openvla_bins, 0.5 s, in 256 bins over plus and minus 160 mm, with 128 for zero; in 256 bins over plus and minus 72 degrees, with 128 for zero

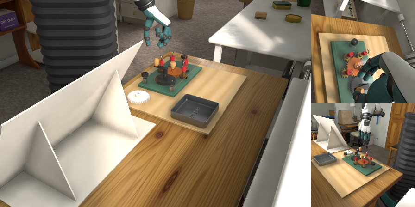R -4 -221 1053, -18 88 44, 94 2 33, 29, tips 15 25 124, 24 68 126, 6 69 125, -10 40 66, -22 39 60. Base. Camera 550, 1 -83 -56

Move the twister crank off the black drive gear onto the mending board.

130 145 112 133 106 119 76 128 128 128 128 128 128 128 128 128 128 128 128 128 128 128 128 128 128
